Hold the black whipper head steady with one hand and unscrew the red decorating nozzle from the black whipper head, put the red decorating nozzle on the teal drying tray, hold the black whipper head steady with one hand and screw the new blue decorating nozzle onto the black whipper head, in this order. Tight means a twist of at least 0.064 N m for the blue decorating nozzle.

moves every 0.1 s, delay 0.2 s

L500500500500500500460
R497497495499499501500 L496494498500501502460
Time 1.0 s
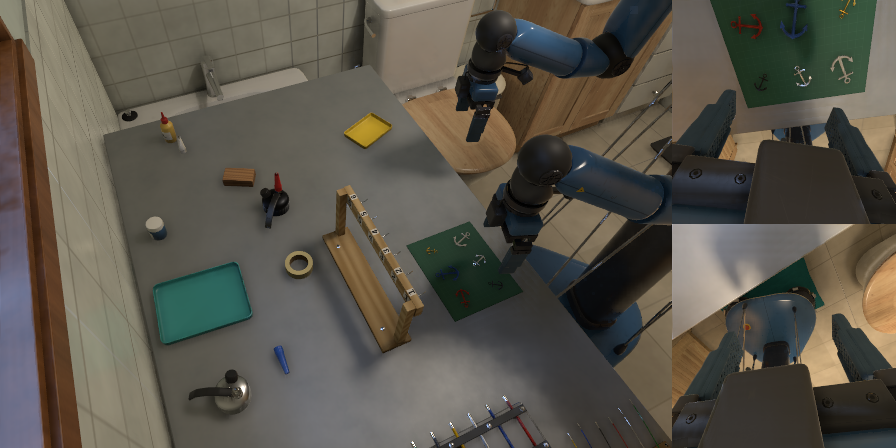C554 R578684460500600500492500600094e651650480 L579684375500600500492500600094e656650376

R492493487497497504500 L490485494499502506460
R486489479496496506500 L484475490499503509500
R482486473495494508500 L480467487499504511460
R477483466493493510500 L475460484498505513460
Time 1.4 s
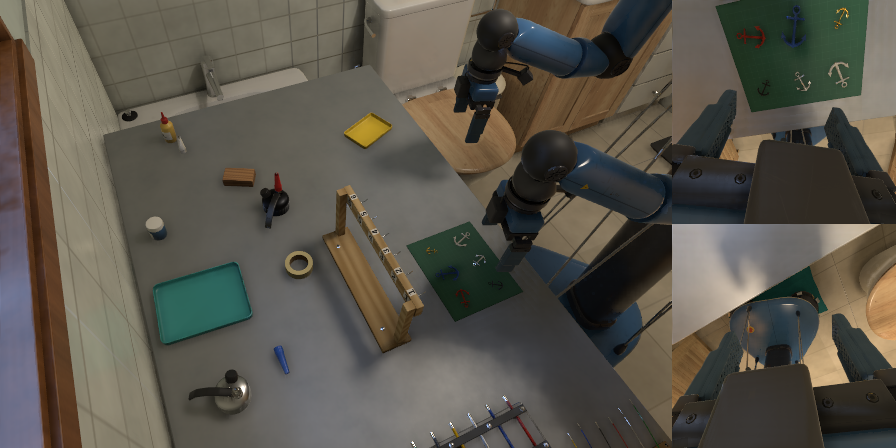C554 R575682456496600497489502599094e650650480 L576680373494600499494500600086e655649376

R473480460492492512500 L471454482497506514462
R471477457492491514500 L469450480496506515500
R470476455492491514500 L469449480496506514500
R470476454492491515500 L469449480496506513500
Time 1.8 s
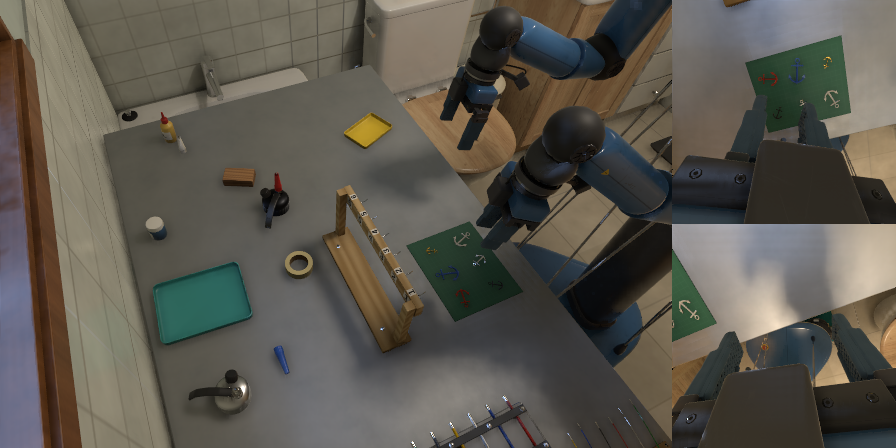C554 R565674440481597486477509597094e645649476 L565661366474596497502503600028e648648374

R470476455493491516500 L470449480495506513500
R470475455493491516500 L468451483495506511500
R470475455494492516500 L464452488495507509500
R470475455494492516500 L458462498495509504500
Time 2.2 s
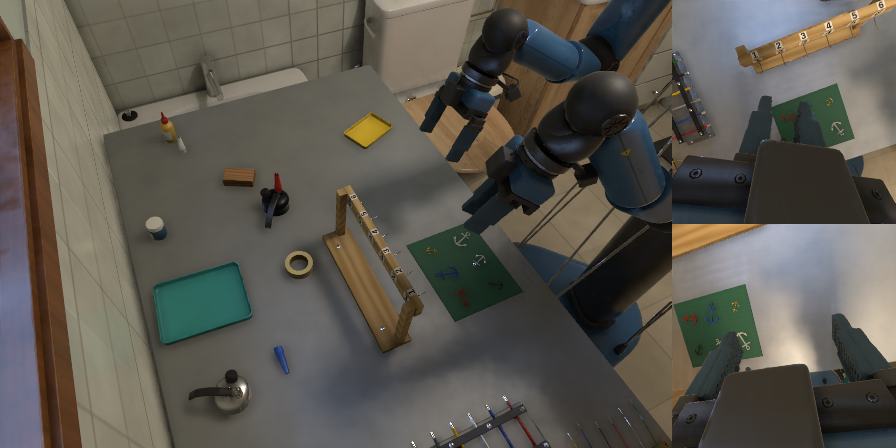C554 R551663420463588472461513591094e638646471 L551638357454589494510511599026e636643370

R470475455494492517500 L452475511495510497500
R471476458495493516500 L451487522496510491500
R474477462496494515500 L453496529497511487500
R478480467496495514500 L459501530498510485500
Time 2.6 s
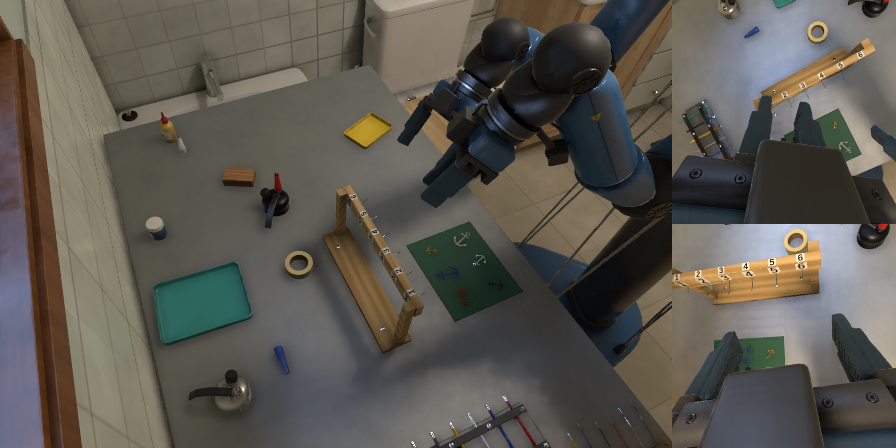C554 R538652400447574459447509585094e632643464 L532623358453588495524518595026e617631368

R482483472497496512500 L467502526500508485500
R486487479498497509500 L476501520500507485500
R490490484498498507500 L484501515500505484500
R494495491499499504500 L491501509501503488500
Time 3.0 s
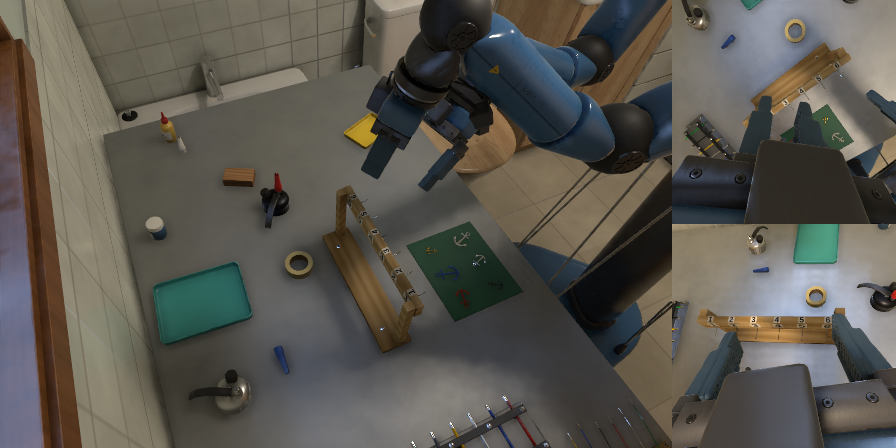C554 R529644386437561452440502580094e627638457 L515623370474596499541512591026e599612373

R498498497
hold
hold
L501500501
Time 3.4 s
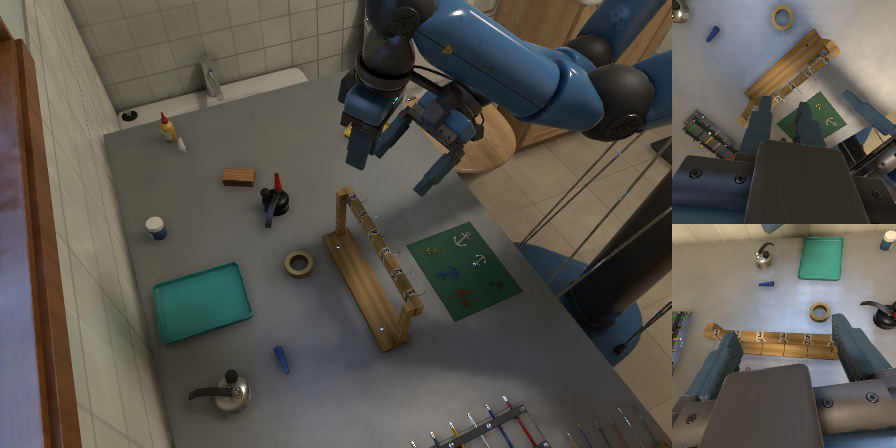C554 R526642383435558450439500579094e625637455 L511623373487599500546506589026e591598375

hold
hold
L500501501
hold
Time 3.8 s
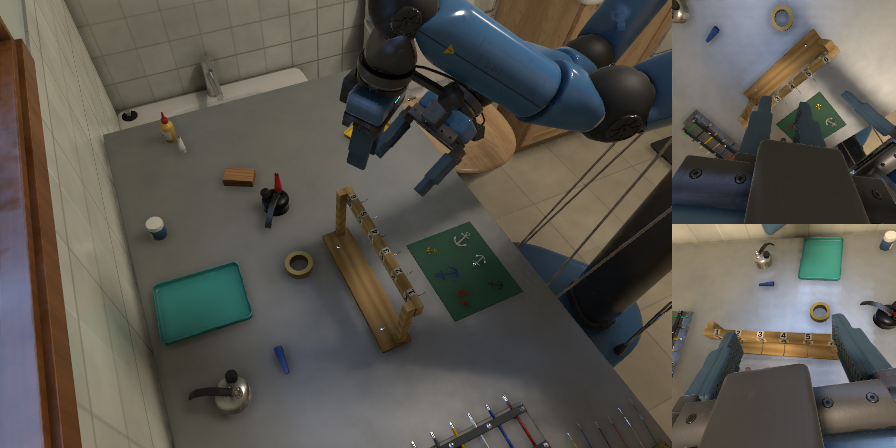C554 R527642383435558450439500579094e625637455 L511623373487599500546506589026e591599375

hold
hold
B501499500
B505495498
B510490497
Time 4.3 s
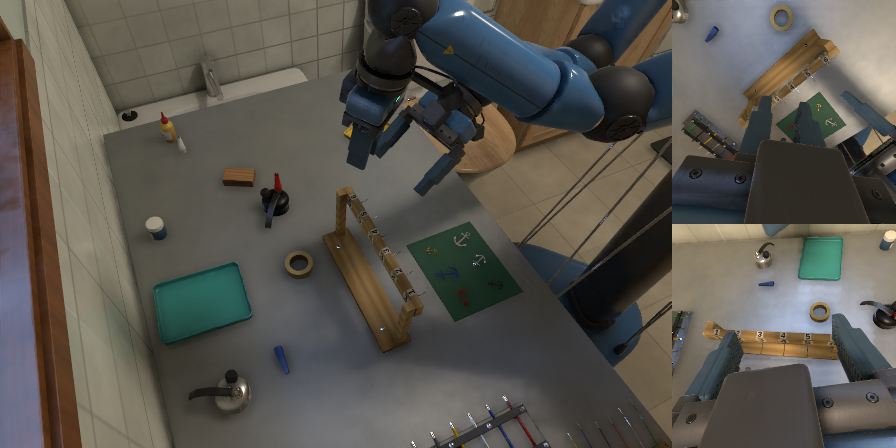C554 R527642383435558450439500579094e625637455 L511624373487599500545506589026e591599375

B515485495
B519480494
B523476492
B525474492
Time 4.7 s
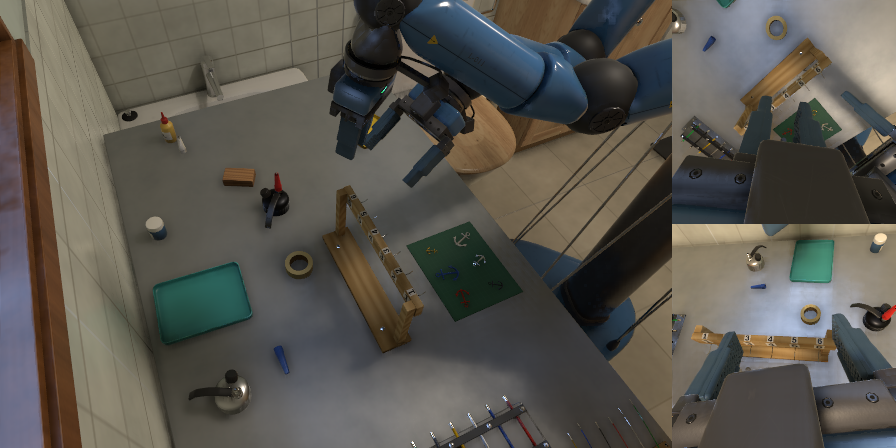C554 R521642389434558451440500580094e621637460 L506623380487599500547506588026e587599379

B527472491
B528471491
B528471491
B527472491
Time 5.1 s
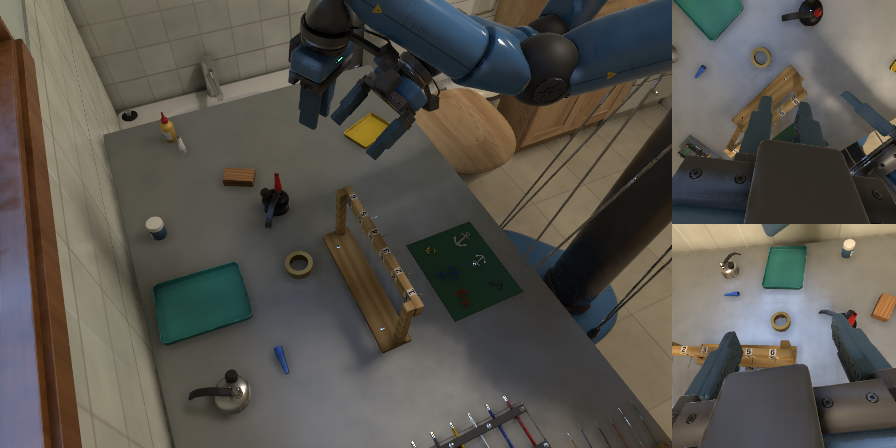C554 R507642405433558453442500582094e610637472 L491624396487599501549506587026e574599393

B526473491
B524475492
B521478493
B517483494
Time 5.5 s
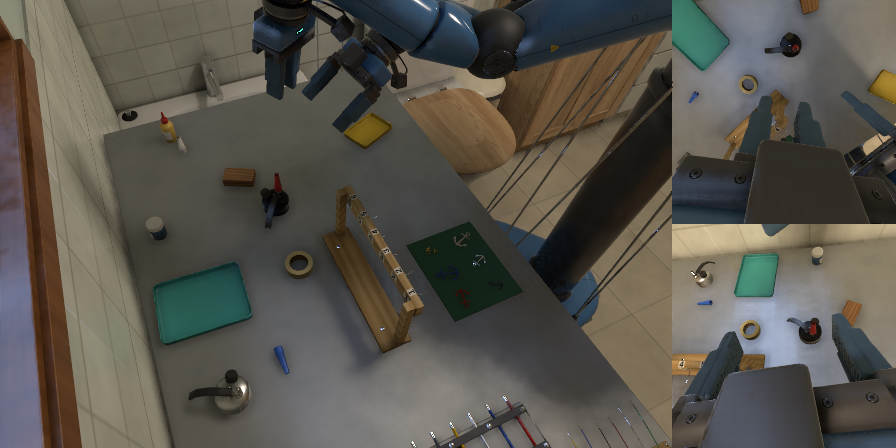C554 R493642421432558455445500583094e598637486 L477624413487599501551506586026e559599408

B513487496
B508492497
hold
hold
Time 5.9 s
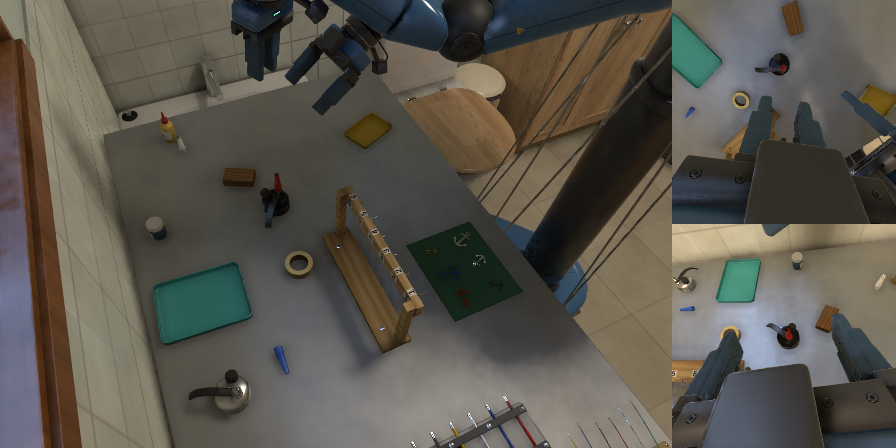C554 R485642431431558456446500584094e591637495 L469624424487599501553506585026e550599417

hold
hold
hold
hold
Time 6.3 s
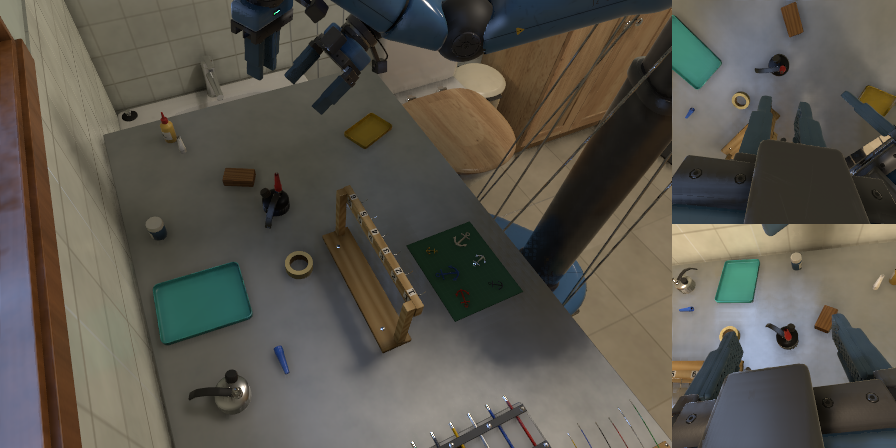C554 R486642431431558456446500584094e590637496 L470623423487599501553506585026e550599418

hold
hold
hold
hold
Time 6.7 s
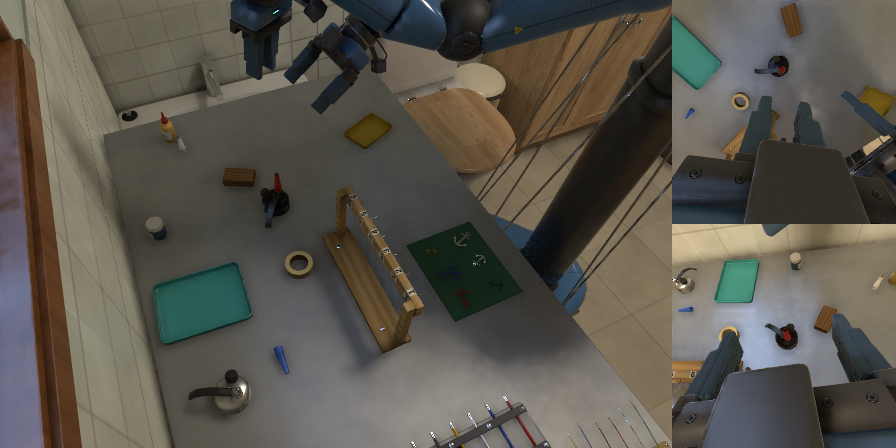C554 R485642432431558456446500584094e590637496 L469624424487599501553506585026e550599418

R500501500 L500501500
R500505500e500505500 L500505500e500505500
R500511501e500512500 L500511501e500512500
R500516500e500517500 L500516500e500517500
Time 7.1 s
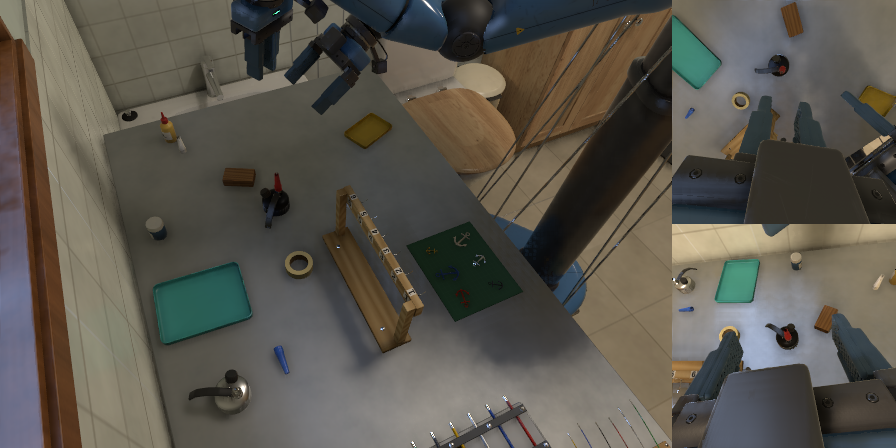C554 R486642431431558456446500584094e590637496 L470624423487599501553506585026e550599418

R500520500e500519500 L500520500e500520500
R500525500e501521501 L500525500e501522500
R500525500e501521501 L500525500e501522500
R500521500e500520500 L500521500e500520500
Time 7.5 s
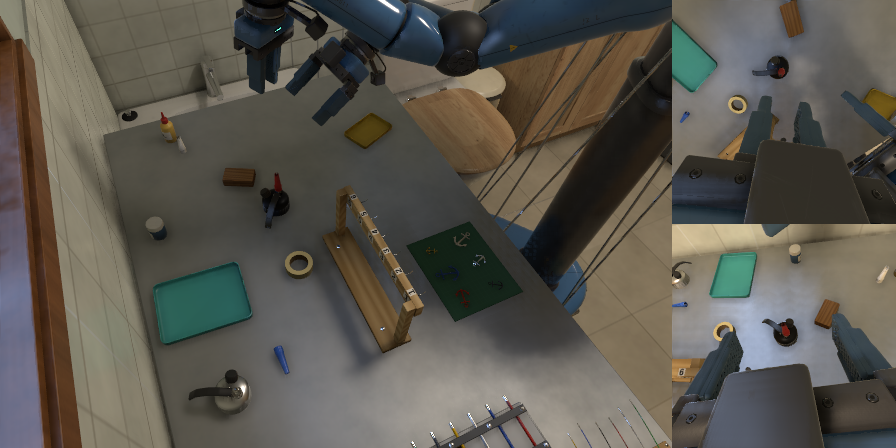C554 R486651432431558456446500584094e590644496 L470632424487599501553506585026e550606418

R500519500e500520500 L500519500e500520500
R500519500e500520500 L500519500e500520500
R500519500e500520500 L500520500e500520500
R500518500e500520500 L500519500e500519500
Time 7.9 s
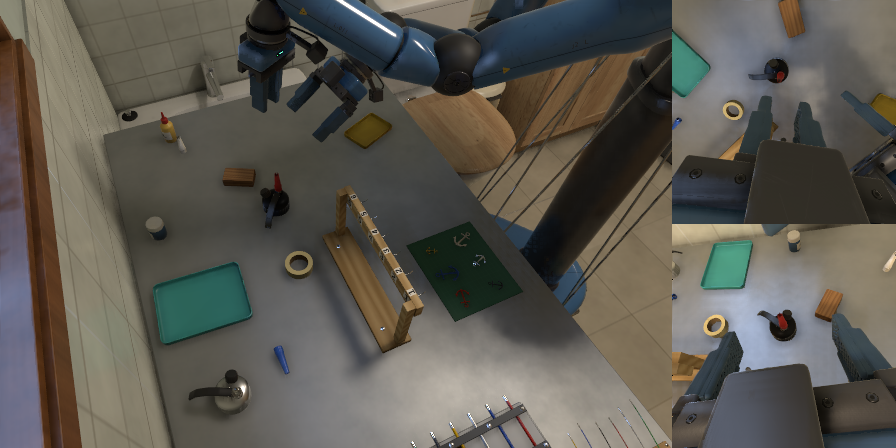C554 R486661431431558456446500584094e590653496 L469642424487599501553506585026e550615418

R500519500e500520500 L500519500e500520500
R500520500e500520500 L500519500e500520500
R500521500e500520500 L500520500e500520500
R501520500e500520500 L500520500e500520500
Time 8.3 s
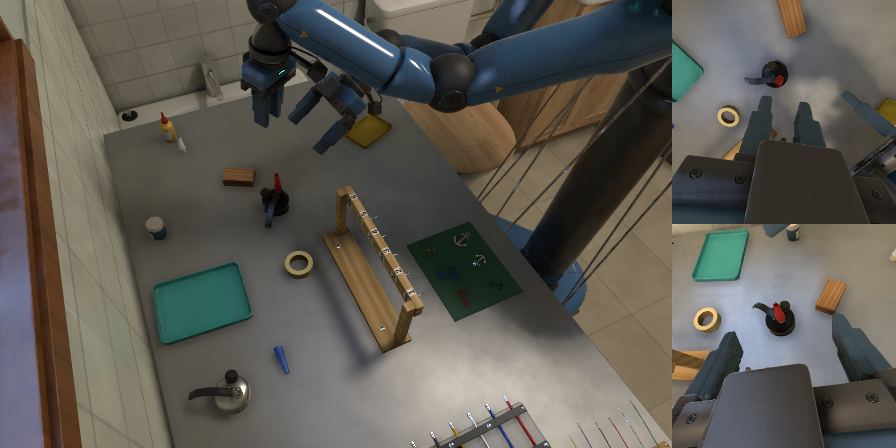C554 R485668431431558456446500584094e590662496 L469650424487599501553506585026e550624418

R501519500e500520500 L501519500e500520500
R500519500e500520500 L501519500e500520500
R500518500e499520500 L500519500e500519500
R500519500e500520500 L500519500e500520500
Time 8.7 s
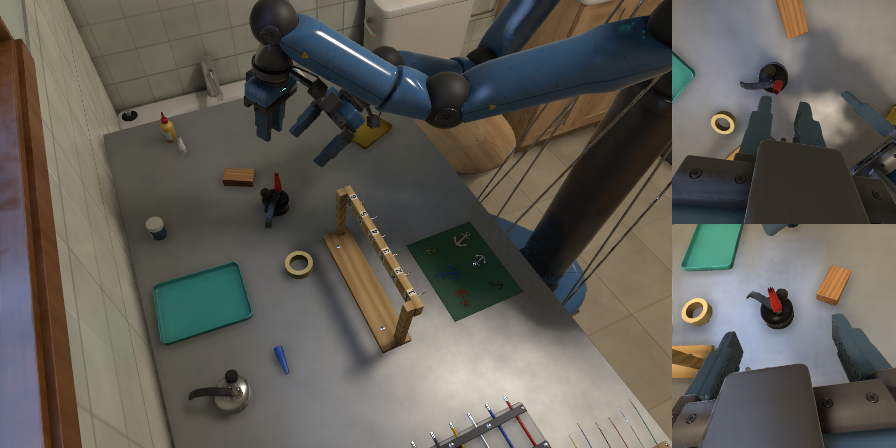C554 R486678431431558456446500584094e590671496 L470660424487599501553506585026e550633418

R500519500e500520500 L500518500e500519500
R500517500e499519499 L500516500e499518500
R500511500e498516499 L500511500e499514500
R500505500e499508499 L500505500
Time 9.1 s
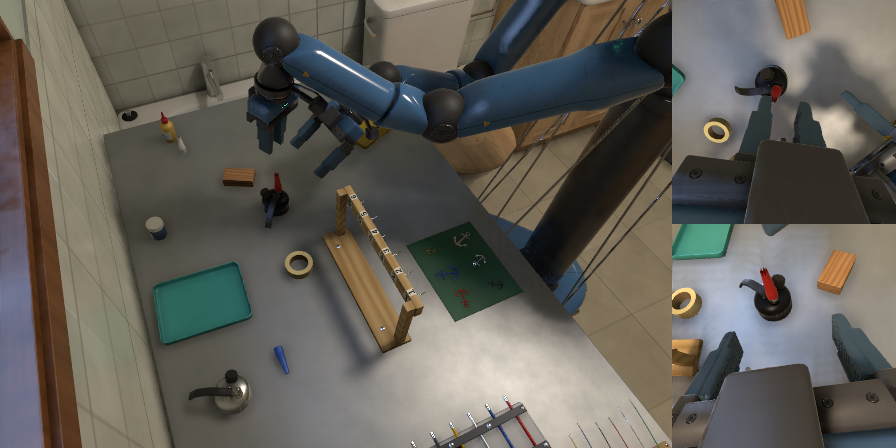C554 R486687431431558456446500584094e590680496 L470669424487599501553506585026e550642418

hold
hold
hold
hold
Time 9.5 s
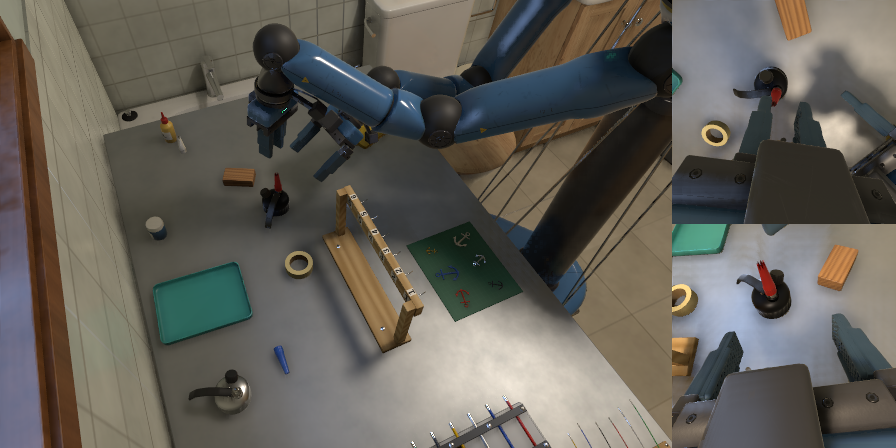C554 R485689431431558456446500584094e590684496 L469670424487599501553506585026e549646418

R496508493500499500484 L502510496500499497497
R491515486 L504519491500498493500
R487519482500499500500 L504525489499498492500
R484520481500498500500 L504527490499499493500
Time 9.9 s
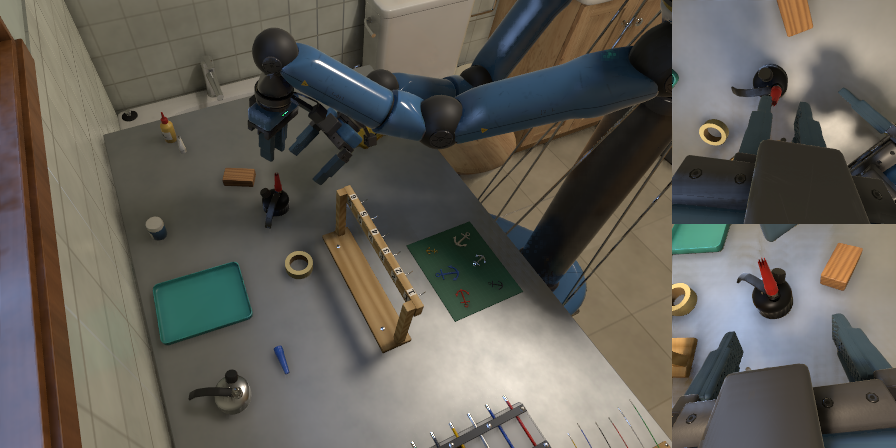C554 R484691429432558455445500584094e589684495 L470673422490600501552504585026e550646418

R484517482500498500494 L503527493500499495500
R484513484 L501524497
R483510486 L501519499
R482508488 L501514500
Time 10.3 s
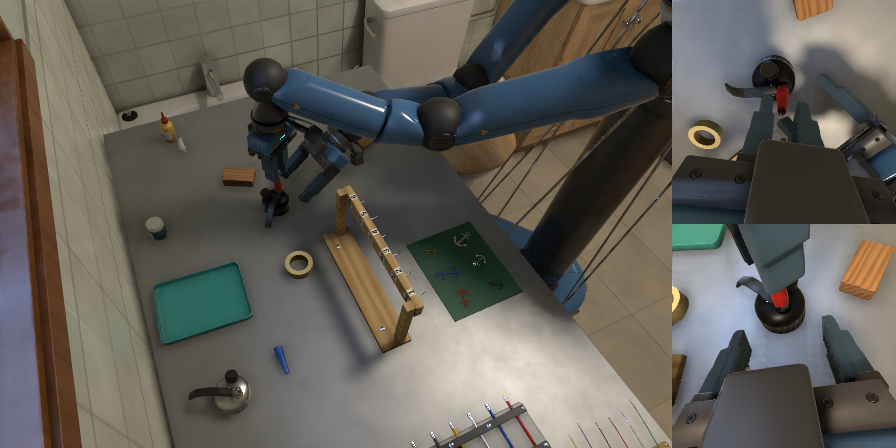C554 R477699421433558454444500583075e584679491 L471685419500600500550500586023e549645416

R485506490 L500507500
R489505492
R494502496
R498500499
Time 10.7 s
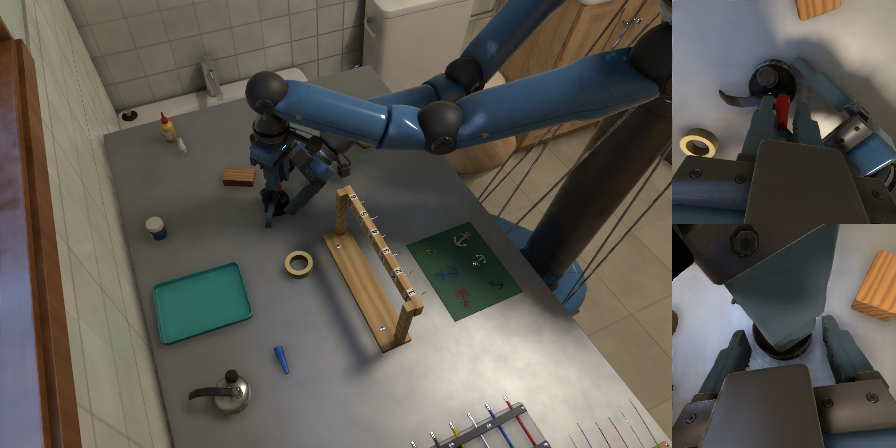C554 R470703416433558454444500583075e578672487 L472690419500600500550500586023e550647416

hold
R501500500500500500460 L501500500500500500477
R501500500500500500460
R500500500500500500460 L500500500
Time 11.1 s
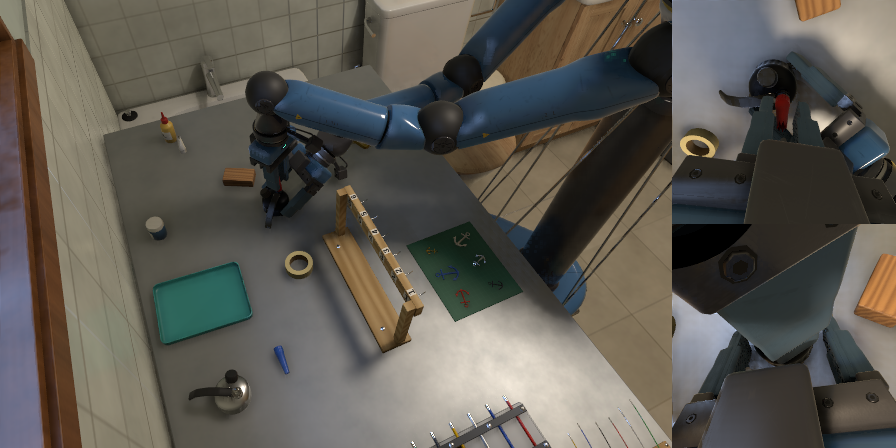C554 R469703416433558454444500583075e576670486 L472690419500600500550500586023e550647416

R500500500500500500460
R500500500500500500490
R500500500500500500490
R500500500500500500490
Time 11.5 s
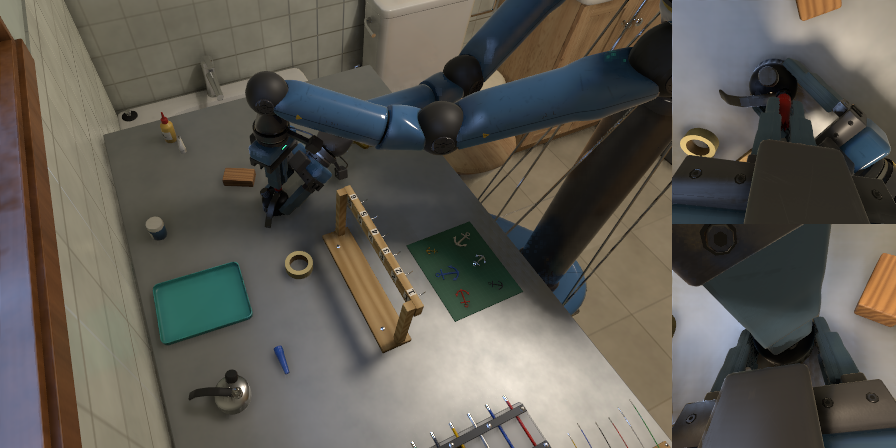C554 R469703416433558454444500583059e576670486 L472690418500600500550500586011e550647416

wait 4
L500500501500477499500
L500500501500453499500
L500500500500446500500
L500500500500445500500
L500500500499445500500
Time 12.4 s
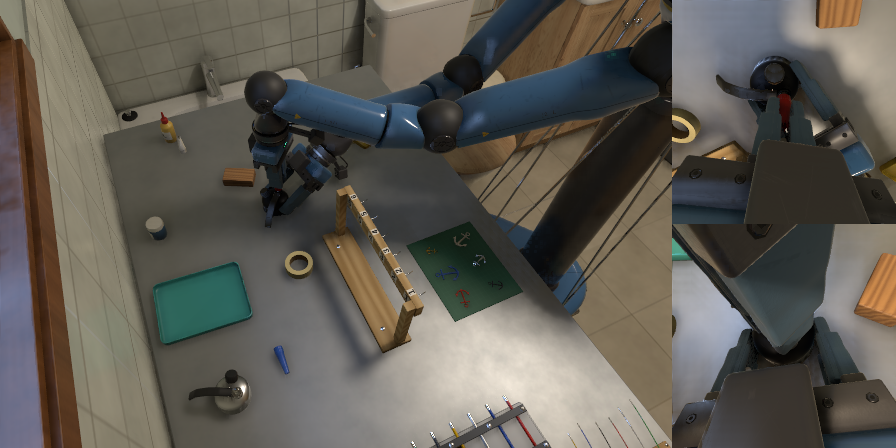C554 R469703416433558454443500582059e576670486 L472690419501600500518500598011e550646416

L500500500499445500500
L500500500500445500500
L500500499500446500500
L500500499499446500500
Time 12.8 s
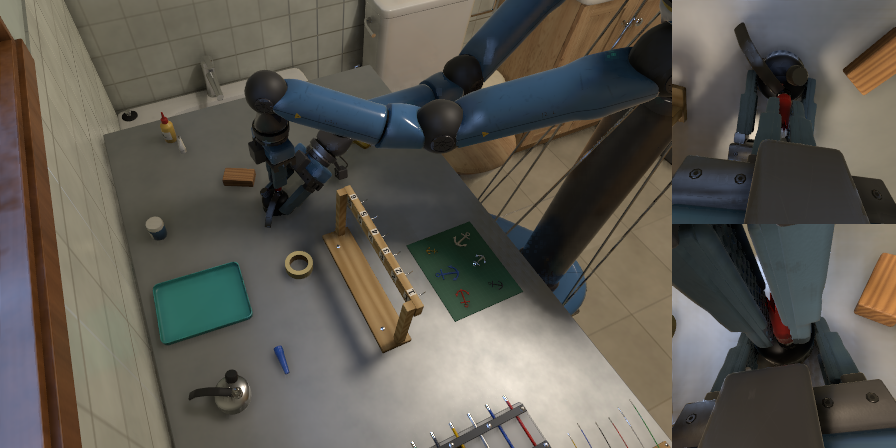C554 R469703416433558454444500583059e576670486 L472690419500600500438500579012e550647416

L501500499499445500500
L501500500500445500500
L501500500500445499500
L501500500500445499500
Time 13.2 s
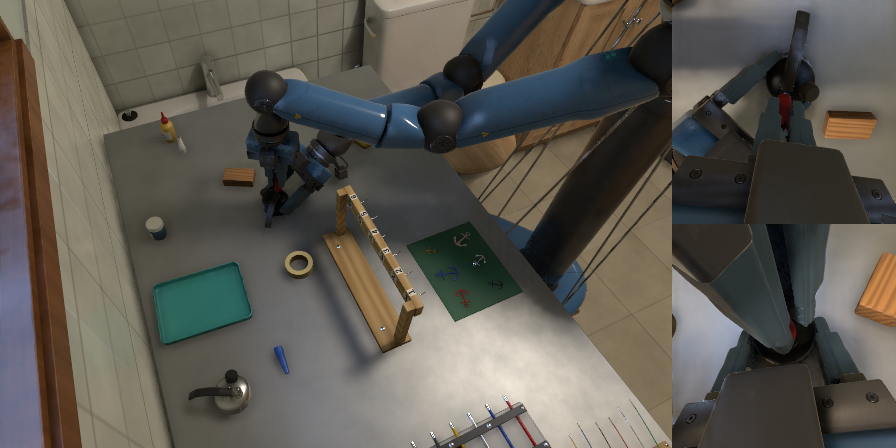C554 R469703416433558454444500583059e576670486 L471690419500600500400500507012e550647416

L501500500500445499500
L501500500500445499500
L501500500499449499510
L501500500500469499500
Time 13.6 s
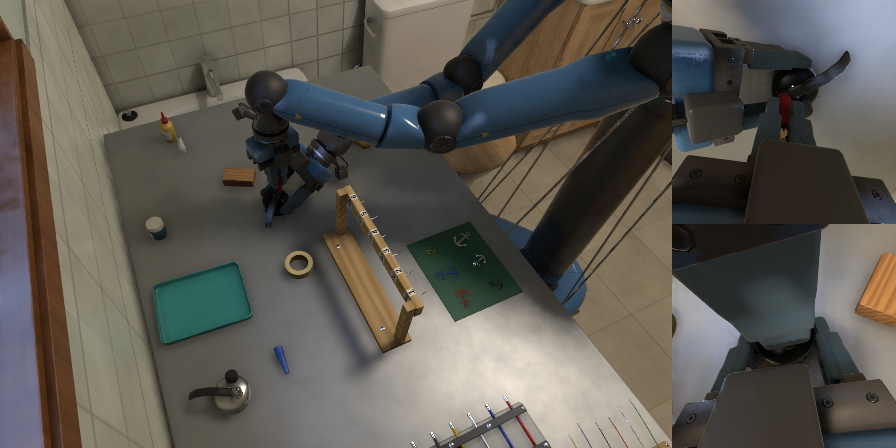C554 R469703416433558454444500583059e576670486 L471690419500600500422500438012e550647416

L502500500500490500500
hold
hold
L500499500500500499500
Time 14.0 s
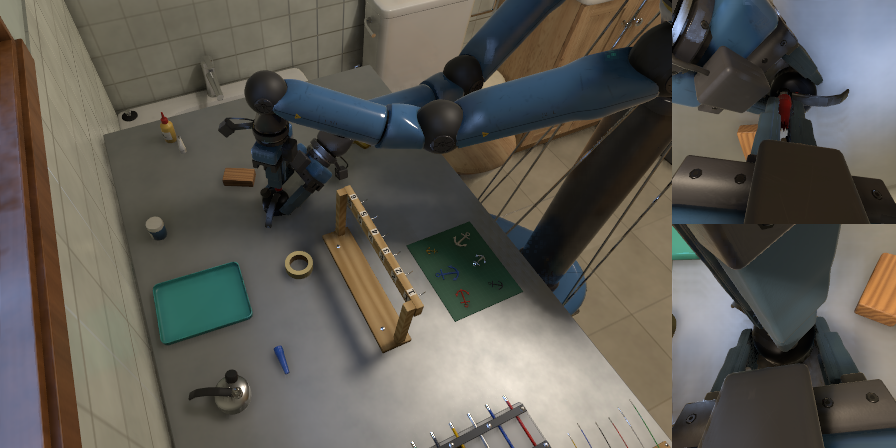C554 R469703416433558454444500583059e576670486 L471690419500600500470500405019e550647416

hold
hold
hold
hold
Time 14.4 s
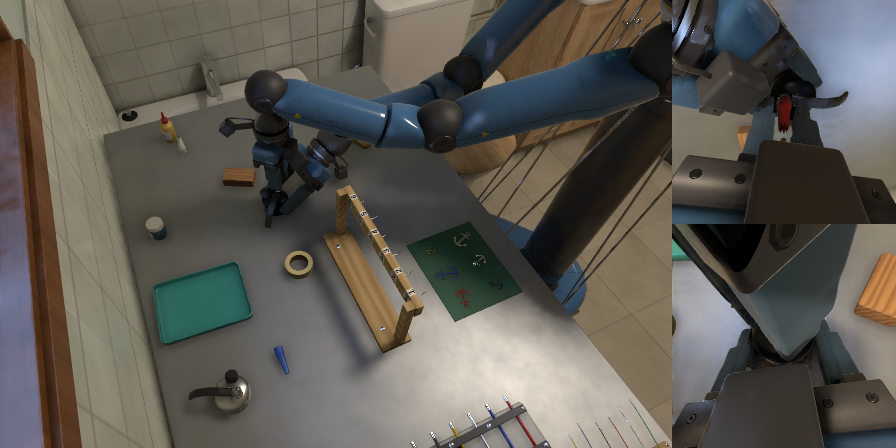C554 R469703416433558454444500583059e576670486 L472690419501600500470500405022e550646416

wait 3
L499499500500523500500
L499500500500546500500
L500500500500553500500
L501500500501553500500
L500500500501553500500
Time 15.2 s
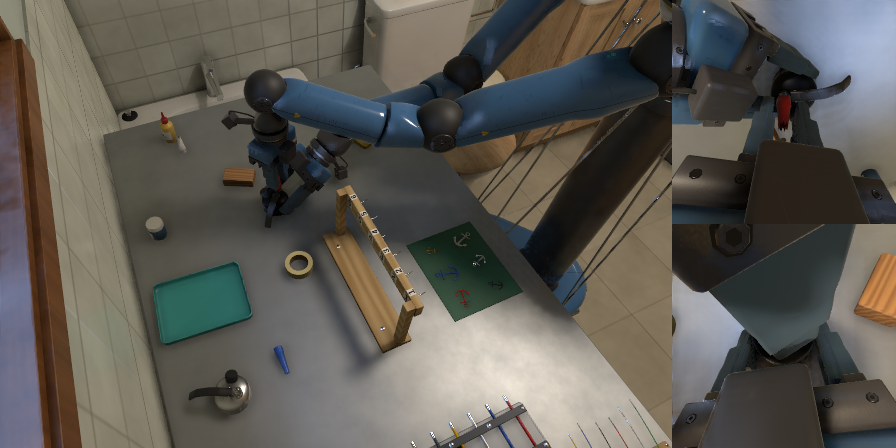C554 R469703416433558454444500583059e576670486 L471690419500600500440500420022e550646416

L500500499500553500500
L500499500500553500500
L500500500500553500500
L500500500500554500500
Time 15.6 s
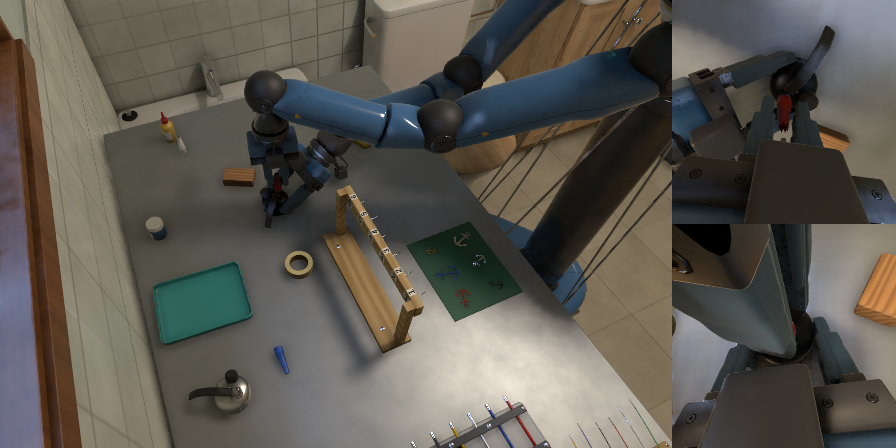C554 R469703416433558454444500583059e576670486 L471690418500600500401500489022e550646416

L500500500500554500500
L500499500500553500500
L500500500500553500500
L500500500500553500500
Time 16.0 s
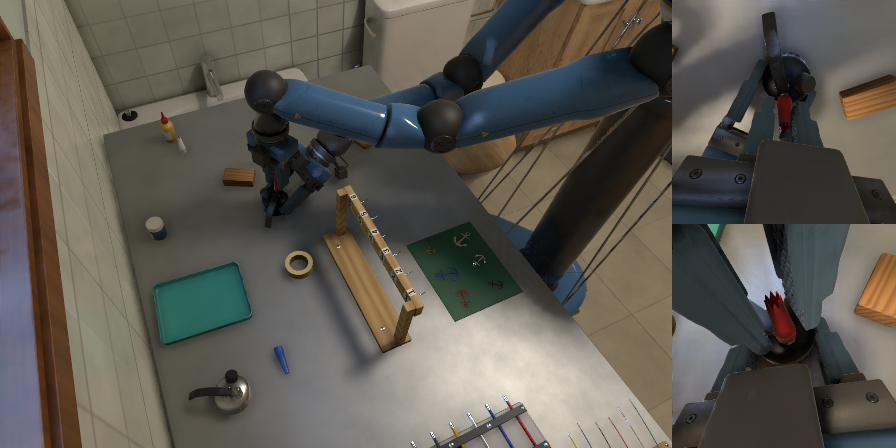C554 R469703416433558454444500583059e576670486 L471690418500600500425500566022e550646416

L500500500500553500500
L500500500500553500500
L500500500500554499500
L500500500500554499500
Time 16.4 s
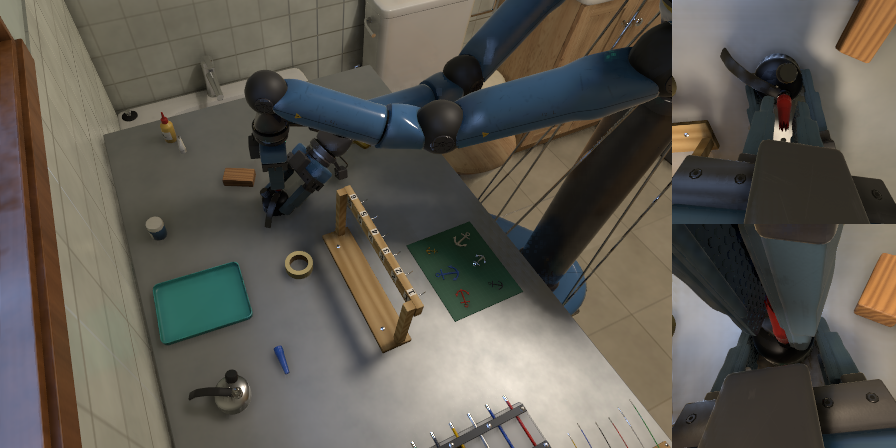C554 R469703416433558454444500583059e576670486 L471690418500600500496500600022e550647416

L500499500500553500500
L500500500500553500500
L500500500500553500500
L500500500500553500500
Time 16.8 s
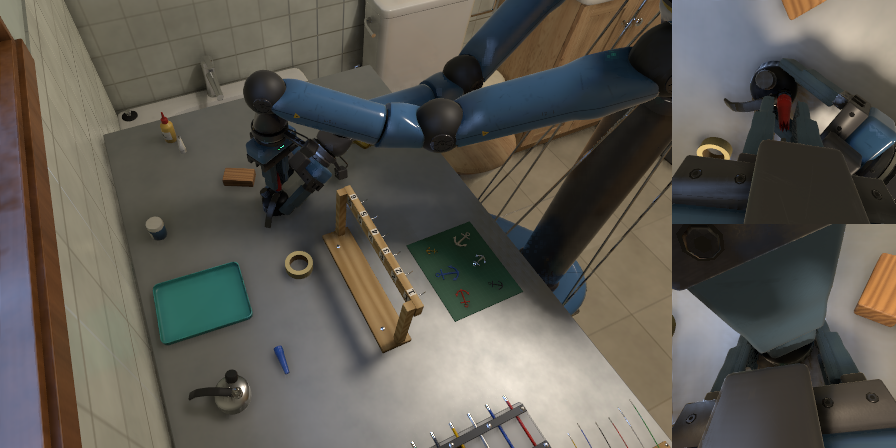C554 R469703416433558454444500583059e576670486 L471690418500600500571500571022e549646416

L500500500500553500500
L500500500500554500500
L500499500500554500500
L500500500500553500500
